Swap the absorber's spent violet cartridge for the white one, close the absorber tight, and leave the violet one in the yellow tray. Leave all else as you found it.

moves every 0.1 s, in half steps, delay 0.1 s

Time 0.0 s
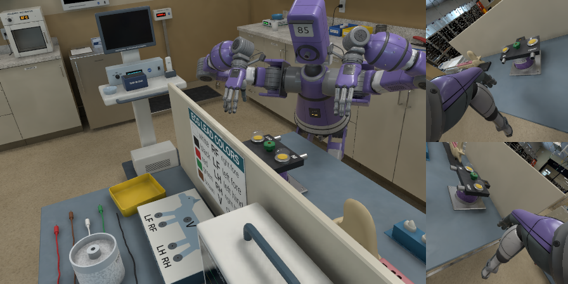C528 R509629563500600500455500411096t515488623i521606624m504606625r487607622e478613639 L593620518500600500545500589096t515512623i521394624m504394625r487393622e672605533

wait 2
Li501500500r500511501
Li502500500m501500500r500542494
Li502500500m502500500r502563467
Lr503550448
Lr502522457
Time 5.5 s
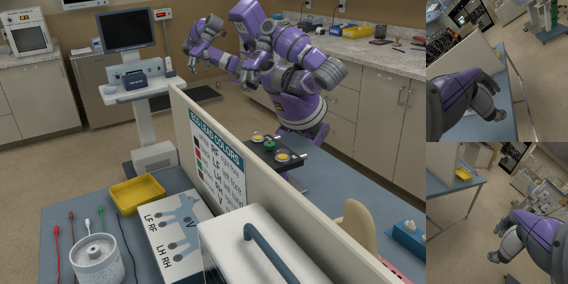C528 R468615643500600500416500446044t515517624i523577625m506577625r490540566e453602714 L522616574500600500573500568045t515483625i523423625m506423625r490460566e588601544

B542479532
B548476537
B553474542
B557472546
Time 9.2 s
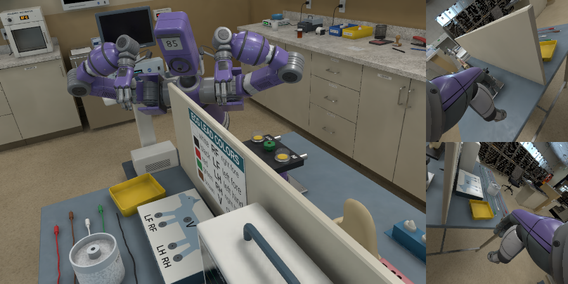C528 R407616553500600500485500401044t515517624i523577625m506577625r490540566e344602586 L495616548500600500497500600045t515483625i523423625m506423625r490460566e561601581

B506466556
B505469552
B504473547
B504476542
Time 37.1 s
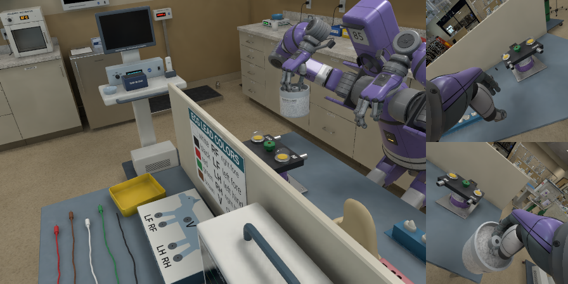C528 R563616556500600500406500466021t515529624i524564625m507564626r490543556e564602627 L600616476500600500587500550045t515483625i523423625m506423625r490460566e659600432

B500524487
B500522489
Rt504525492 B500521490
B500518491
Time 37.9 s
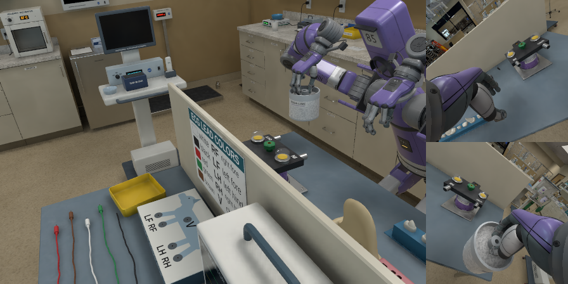C528 R570616548500600500404500471021t516529625i524565625m507564625r490543556e575602619 L602616466500600500590500545045t515483625i523423625m506423625r490460566e658600418

B500506496
B500504498
hold
hold
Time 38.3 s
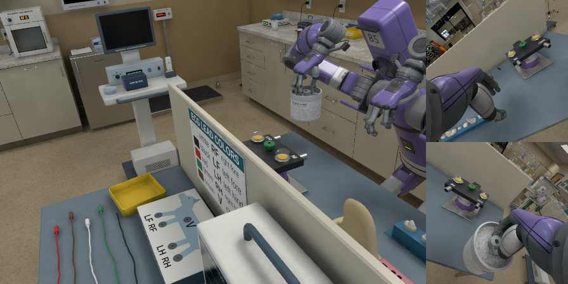C528 R570616547500600500404500472021t516529625i524565625m507564625r490543556e576602618 L602616465500600500590500544045t515483625i523423625m506423625r490460566e658600416

hold
R502508482500496500500 L482502505500506500500t500502500i500498500m500498500
R500522458500492500500 L459506511500514500500
R498540431501488502500 L431510516500524500500i500498500m500498500
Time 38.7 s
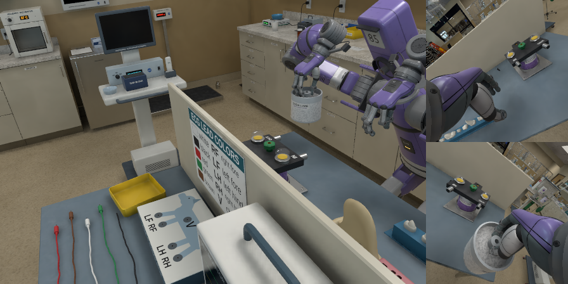C528 R571618543500600501405501469021t516529625i524565625m507564625r490543556e574602615 L598616466500600500592500539048t515484625i523422625m506422625r490460566e655600417

R500550415501484502500 L413512519500532500500
R502558404501482502500 L402514524500536500500
R502560401501482502500e468508425 L398514525501536502500e441512517
R502558401501482502500e471510423 L398514525501536502500e443510520
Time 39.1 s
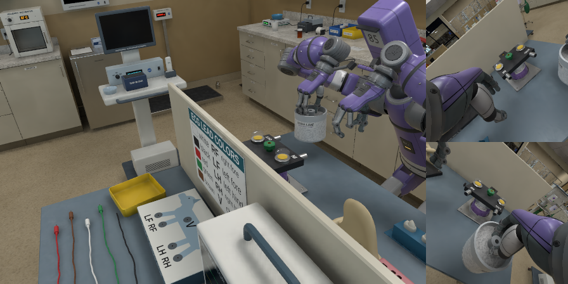C528 R570631523499600502409500458021t516529625i524565625m507564625r490543556e567604600 L578619471501600500599499516049t514485625i523421625m506421625r490460566e643603420

R502558404500482500500e474518421 L398514525499536503500
R501558414500484500500e477526428 L399514526499536503500
R500556430499486503500e485524440 L399514526501536502500
R500544458499490503500e489520471 L399514526501536502500
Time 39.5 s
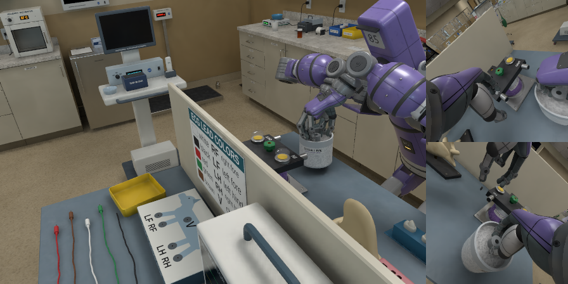C528 R570644505498600504415500447021t516529625i524565625m507564625r490543556e562609584 L556622477501600500599499489049t514485625i523421625m506421625r490460566e629605426

R500532483498494501500e494516492 L399514526499536503500
R501514497 L401512525499536503500
L405512525501534502500
L425510518501526502500
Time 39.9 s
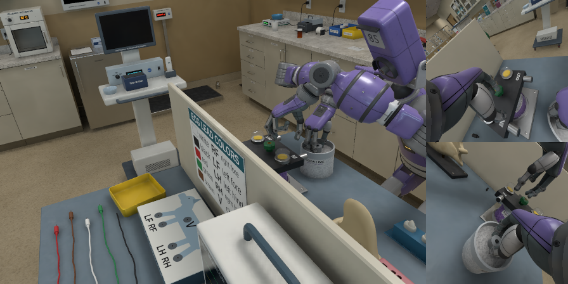C528 R570648502498600503417500445021t516529625i524565625m507564625r490543556e561611583 L535625482501600500593499463049t515485625i523421625m506421625r490460566e614608438

L449508514499518503500
L474502508499510503500
L491500501
hold
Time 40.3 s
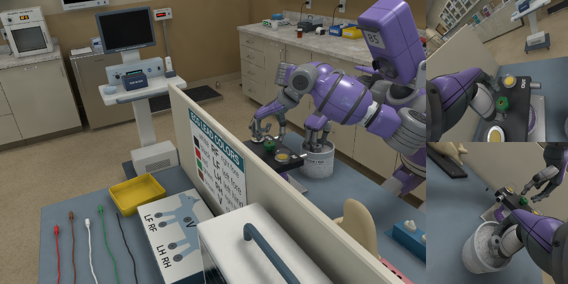C528 R570648502498600503417500445021t516529625i524565625m507564625r490543556e561611583 L528626484500600500589500455049t515485625i523421625m506421625r490460566e610609444

hold
R500504500t502519494i498489497m499492497 L500512500t500496500i500503500m500503500
R500506500t501507498i499496499m500497499 L499526498t500494500i500505500m500505500
Rt500499500i500501500m500501500 L499530498m500505500
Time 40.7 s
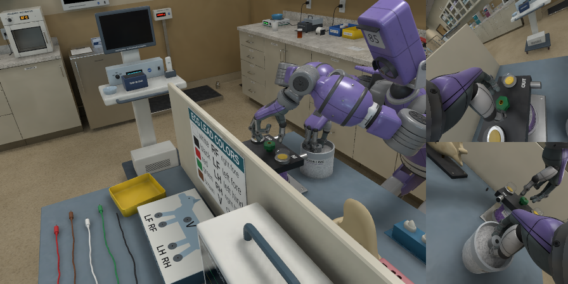C528 R570648502498600502417499445021t516528625i524565626m507564625r490543556e561611583 L528629484500600500589500455044t515482625i523424625m506423625r490460566e610611443

R501504502502500499500t500499500i500501500 L500524500t500495500i500505500m500505500
Rt500499500i500502500m500502500 L500516500t500496500i500505500m500505500
R500498500t500498500i500502500m500502500 L500506500t500496500i500505500m500505500
R500480500t500494500i500505500m500506500r500499501 Lt500495500i500505500m500505500
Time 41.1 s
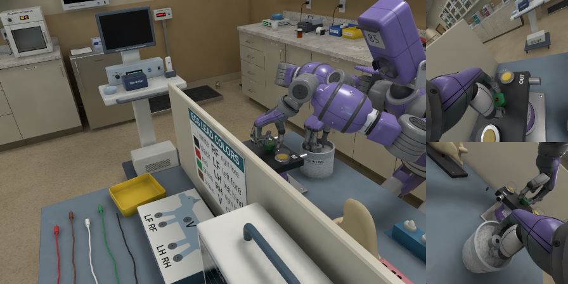C528 R570649502498600503417500445026t516526625i524568626m507567625r490543556e561611583 L528632484500600500589500455032t515477625i523430625m506430625r490460566e610613442

R497458502t500490500i500510500m500511500r500499505 Lt501500500i500505500m500505500
R485438513500498500500t500487500i499514500m500514500r500499505 Lt501492498i500503499m500504498r500500499
R468426527t500489500m500511500r500499505 Lt502478493i499509497m500510496r500500497
R449428545499496498500r500499505 Lt504465487i498516495m500515493
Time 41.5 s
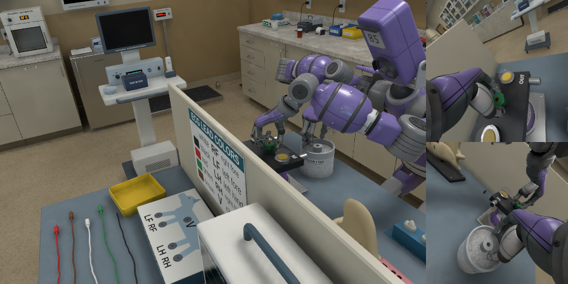C528 R567637505498600503417500444053t515513625i524581626m507581625r490542561e563607587 L528632484500600500589500455029t515475624i524431625m506432625r490460565e610613442

R435440557r500499504 L500498500500494500500t504463485i498518495m499517493r500500497
R427452563497496499500r500499503 L498498501500456500500i497519494m499518492r500500497
R422460564 L500498500500414500500r500500497e508464504
R420466568500496500500 L500498500500394500500t504463485r500500497
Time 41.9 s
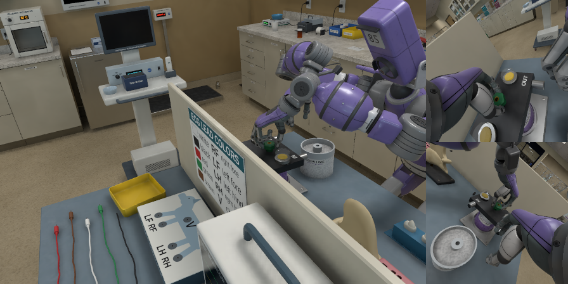C528 R552625518499600501419500442058t515510625i524583626m507583625r490540566e565608601 L528632484500600500599500486027t515474624i523432625m505432625r490460561e611610442

R420468568500496500500t500501500 L498498501500392500500t504464485r500499497
R419470569 L499498498500388500500e475460566
R419470566499498498500 L499498498500388500500m500517493r500499497
R421470565497496499500 L499498498498390501500
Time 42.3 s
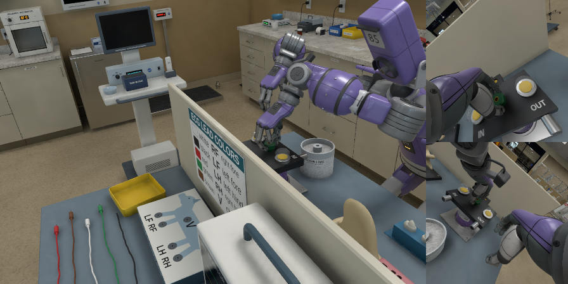C528 R537619531500600501420500440057t516511625i524583626m507583625r490540566e568610608 L528632484501600500585499553027t514474624i523432625m505433625r490459558e608603450

R424472562498496501500e510496518 L499498498498398501500
R440478551 L500498500498436501500i498518494r500499499
R459484536500498500500
R478492518
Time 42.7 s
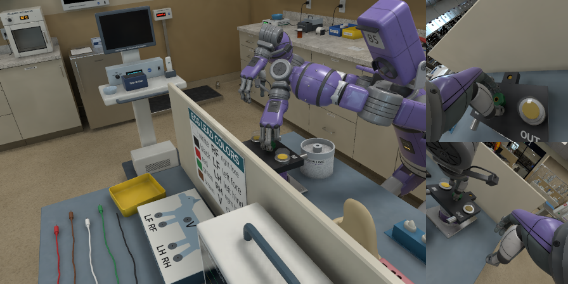C528 R521614544501600500422500438057t516511625i524583626m507583625r490540566e569610611 L528632484500600500540500592027t514474624i524432625m505433625r490458556e601601469

hold
hold
hold
hold
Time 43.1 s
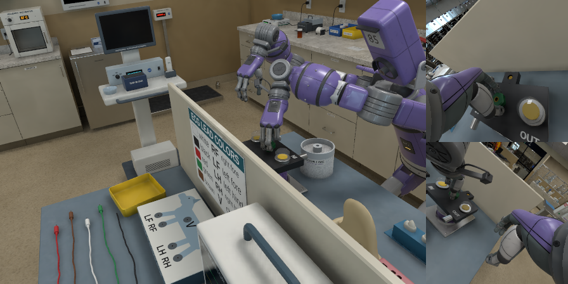C528 R521613545500600500422500438057t516511625i524583626m507583625r490540566e569610611 L528632484500600500540501592027t514474624i524432625m505432625r490457556e601601469

L501500497t504471490i498514496m500513495
Lt501490498i499505499m500505499
Lt500501500i500499500m500499500
Lt500501500i500499500m500499500
Lt500501500i500498500m500498500
L500500500502506499500t500501500i500497500m500497500
L500500500502536499500t500505499i500494500m500494500r500501502e514492461
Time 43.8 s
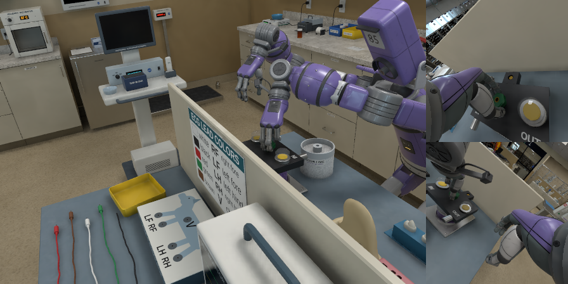C528 R521613545500600500422500438057t516511625i524583626m507583625r490540566e569610611 L528632484500600500540500591033t514478625i524430625m505430625r490457556e601601469

L499500498500562500500t500508499i500493500m501493500r500501505
L496500491500546500500t501505500i500496500m501496500r500502506
L486504487t501501500r500502506
R498500501 L471504496500506500500r500501505
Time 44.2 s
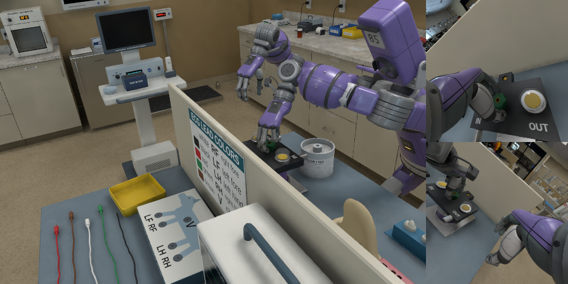C528 R521613545500600500422500438057t516511625i524583626m507583625r490540566e569610611 L527632483500600500566500575046t514484624i524424625m506424625r490459561e604601460

L458502502500508500500t501498500
L456502489500510500500t503494500r500500502
L463502472501508502500t503490500r500500501
L481502459499508503500t500487500
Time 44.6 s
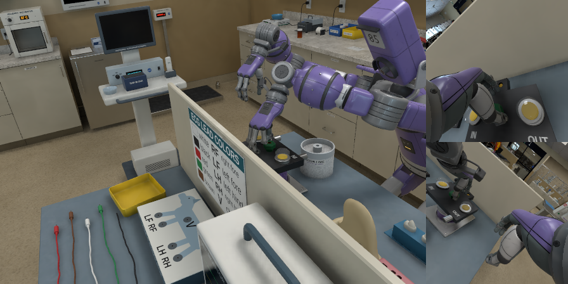C528 R521613545500600500422500438057t516511625i524583626m507583625r490540566e569610611 L519632482501600500571499571053t518491624i524424625m506424625r490460565e602603465

L502502454498508501500t495487500
L523500462500508500500t492491499
L537500479500510500500t489497500e524496444
L539502504500510500500t490504500e524490457
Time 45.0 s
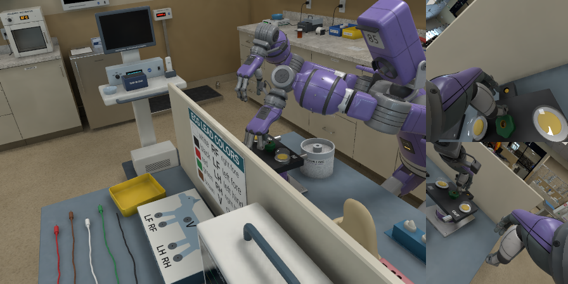C528 R521613545500600500422500438057t516511625i524583626m507583625r490540566e569610611 L520632474500600500574500567034t519472623i524424625m506424625r490460566e605603456

L534502525500510500500t493508501
L517502539500510500500t497511501
L499502544500510500500t501511501
L480502541500510500500t506510501
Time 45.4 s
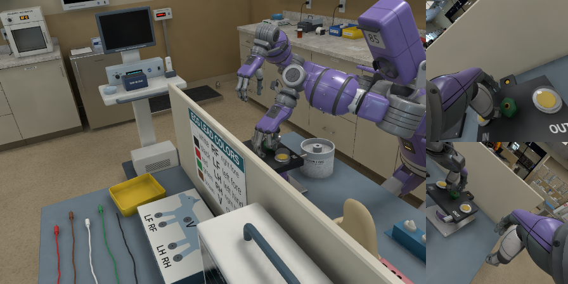C528 R521613545500600500422500438057t516511625i524583626m507583625r490540566e569610611 L526632478499600500579500561039t504478623i524424625m506424625r490460566e607602454

L466502531500510500500t510506501
L458502510500508500500t514498501
L459502487500508500500t514490501
L472502466500508500500t509484501
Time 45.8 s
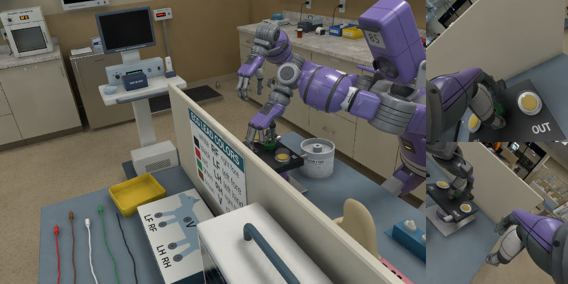C528 R521613545500600500422500438057t516511625i524583626m507583625r490540566e569610611 L520632484500600500584500555058t515497624i524424625m506424625r490460566e603603460

L492502457500508500500t502482500
L514502461500508500500t497485499
L530502469498508501500t491489499
L539502490500510500500t488499500
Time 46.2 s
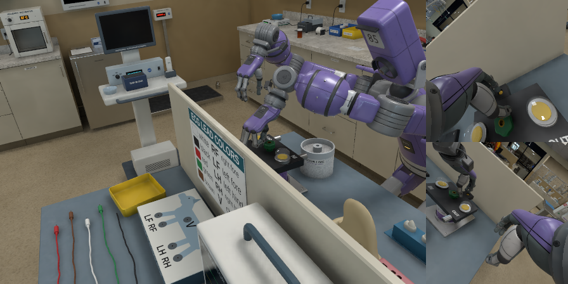C528 R520613545500600500422500438057t516511625i524583626m507583625r490540566e569610611 L518632477500600500587500550034t528473623i524424625m506424625r490460566e606604454

L541504513500512500500t487508502e521496464
L527504535500512500500t490514503e510494486
L509504548500510500500t496518503
L489504547502510499500t502518502
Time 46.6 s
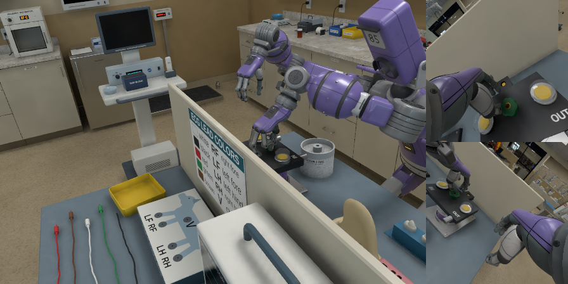C528 R521613544500600500422500438057t516511625i524583626m507583625r490540566e569610611 L525632479499600500590501544034t506473623i524424625m506424625r490460566e608603450

L471504539502510499500t508512501
L459504519500508500500t513502501
L457504498498508501500t515493502
L467504474498508501500t511485501
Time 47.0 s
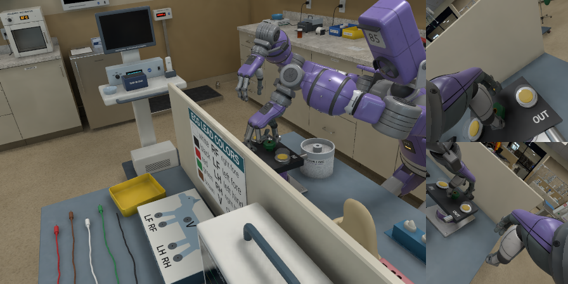C528 R521613545500600500422500438057t516511625i524583626m507583625r490540566e570610612 L520632485500600500593500537060t513499624i524424625m506424625r490460566e604604457

L483504461500508500500t504482500
L505504458500508500500t498481500
L523502462498510501500t494485499
L536504475500510500500t488493500
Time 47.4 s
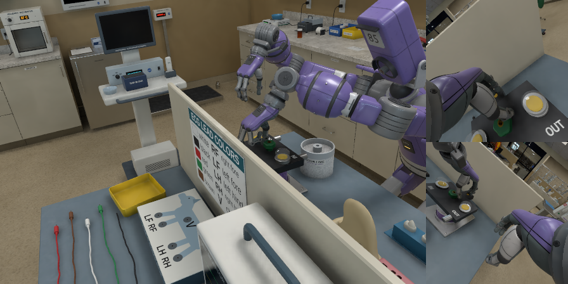C528 R520613546500600500422500438057t516511625i524583626m507583625r490540566e569610612 L517631480500600500595500531038t533477623i524424625m506424625r490460566e606605453

L542506498500510500500t485505502e526498457
L536506524500512500500t486516504
L522506543499512498500t487524504
L501506550501512497500t494529504
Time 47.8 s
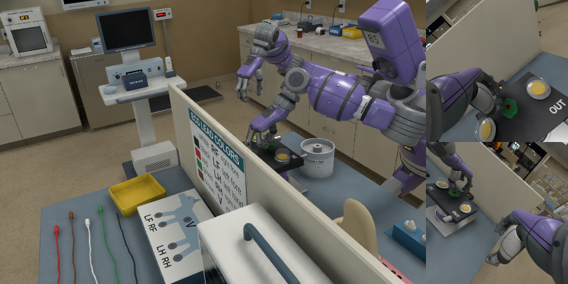C528 R521613544500600500422500438057t516511625i524583626m507583625r490540566e569610611 L524631479499600500597501525023t510462620i524424625m506424625r490460566e609605448

L481508550502510499500t501525503
L464506530501510502500t507512501
L459504507500510500500t512500502
L461502483500508500500t515490502
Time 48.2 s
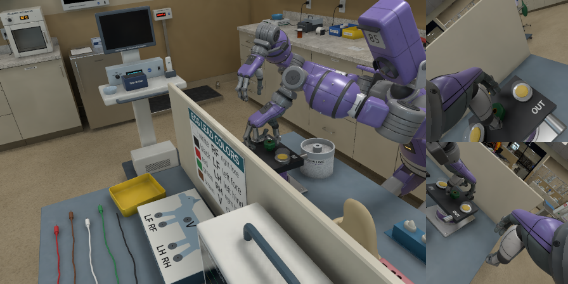C528 R521613545500600500422500438057t516511625i524583626m507583625r490540566e569610611 L520631486501600500599499517064t505503623i524424625m506424625r490460566e605606454

L469506466499508503500t509481501
L488506455499508503500t500476500
L512506450500508500500t494476500
L536508460500510500500t487483499
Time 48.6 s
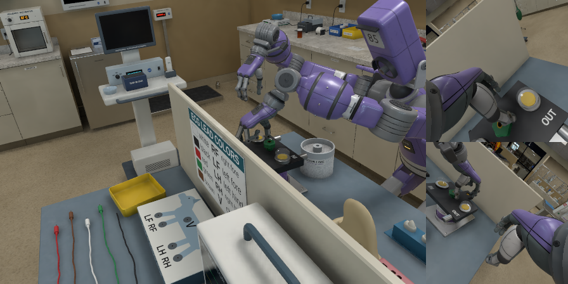C528 R521613546500600500422500438057t516511625i524583626m507583625r490540566e569610612 L516631483500600501599500511046t535485623i524424625m506424625r490460566e605607453

L548508479498512501500t483498501
L546510510499512498500t483512504e524500464
L537510535499512498500t483523505
L530508540t491527505
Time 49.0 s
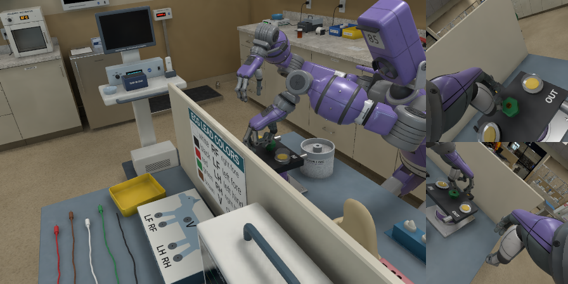C528 R521613544500600500422500438057t516511625i524583626m507583625r490540566e569610611 L524631479500600500600500505025t511463620i524424625m506424625r490460566e610607445

L523504526t499521502
L511500505t504510501
Lt507500501
L502500499t507495501
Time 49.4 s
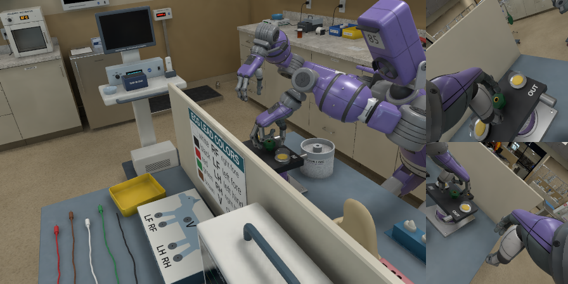C528 R521613545500600500422500438057t516511625i524583626m507583625r490540566e569610611 L528631484500600500600500502050t508489624i524424625m506424625r490460566e611607444

L501500502t505494501
Li500503500m500503500
Lt501495500i500505500m500505500
Lt501494500i500505500m500505500
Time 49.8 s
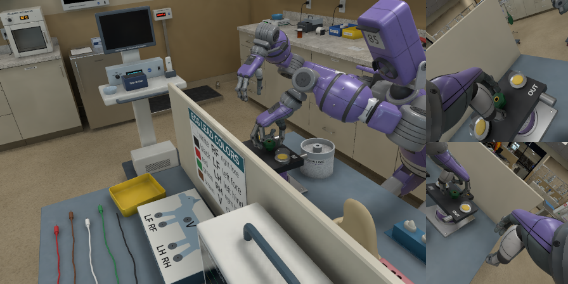C528 R521613545500600500422500438057t516511625i524583626m507583625r490540566e569610611 L528631484500600500600500502042t515483625i524425625m506426625r490460566e611607444

Li500505500m500505500
Lt500495500i500505500m500505500
Lt500495500i500505500m500505500
Lt500499500i500501500m500501500
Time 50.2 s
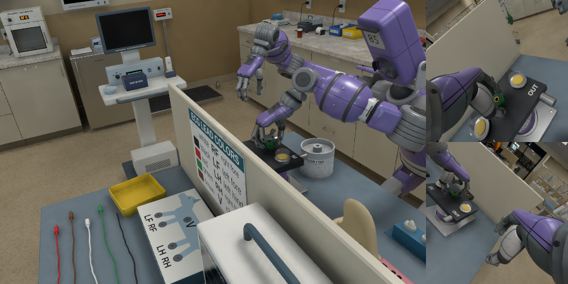C528 R521613545500600500422500438057t516511625i524583626m507583625r490540566e569610611 L528631484500600500600500502031t515477625i524431626m506431626r490460566e611607444

L500500500t501485496i499506498m500506497r500500499
Lt503471490i498513496m500513494r500500497
Lt504462484i497519494m500518492
Lt504464485r500500497
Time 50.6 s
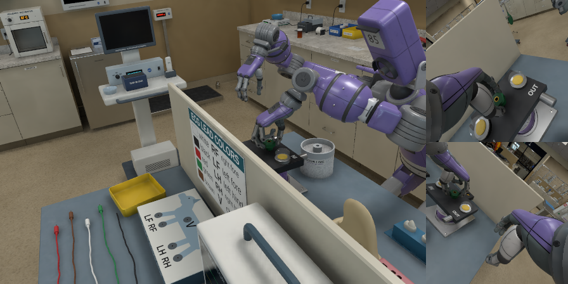C528 R521613545500600500422500438057t516511625i524583626m507583625r490540566e569610611 L528631484500600500600500502028t515474624i524432625m506432625r490460564e611607444

Lt504464485i497520493m499519492r500500497
hold
Lr500500497
hold
